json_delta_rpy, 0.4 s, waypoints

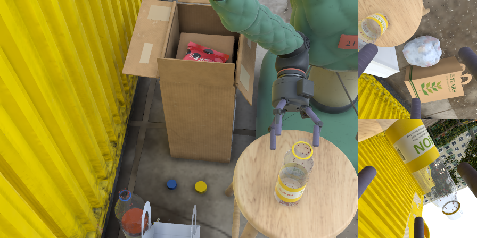R 426 -183 562, 98 0 -21, 0 100 0, 102. L 553 -55 729, 0 0 -100, 0 100 0, 102. Camera 947 -302 1443, -53 -12 -84, -13 99 -6

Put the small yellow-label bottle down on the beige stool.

{"done": true}
